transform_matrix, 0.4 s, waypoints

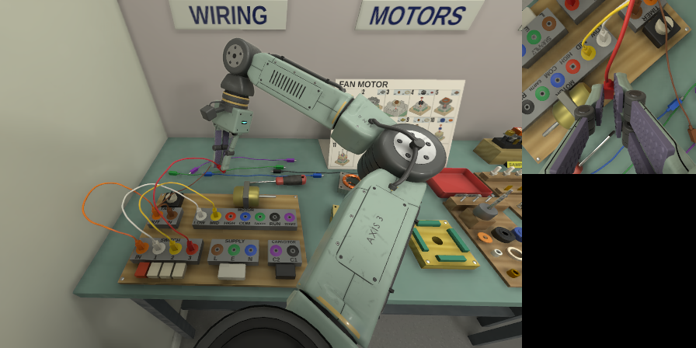R 653 112 152, -33 25 -91, 66 75 -3, 10. Base. Camera 239 2 503, 73 2 -69, 2 -100 0
matrix: -0.677 0.659 -0.327 0.653 0.610 0.751 0.253 0.112 0.412 -0.029 -0.911 0.152; gripper: 0.010
base: 0.000 0.000 0.000

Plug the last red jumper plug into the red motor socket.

matrix: -0.298 0.916 -0.269 0.599 0.685 0.401 0.608 0.050 0.665 -0.003 -0.747 0.136; gripper: 0.000
